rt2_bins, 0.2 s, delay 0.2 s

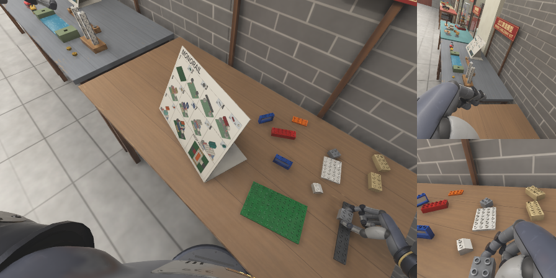R 350 -351 72, 30 66 -69, 91 -42 -1, 14, tips 13 27 124, 17 66 125, 6 45 63, -10 43 56, -22 42 51. L 420 368 560, 73 -39 -56, -52 -85 -8, 96, tips 15 12 123, 21 -106 124, 4 -106 125, -13 -107 122, -28 -104 102. Base. Head 13 55. Camera 120 16 680, 55 12 -82, 22 -98 0

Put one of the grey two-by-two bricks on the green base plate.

0 119 160 124 129 129 139 254 127 122 132 126 135 133 128 128 128 128 128 128 128 128 128 128 128 128 128 128 128 0 128 128 128 128 128 128 128 128 128 128 128 128 128 128 128 128 128 128 128 128
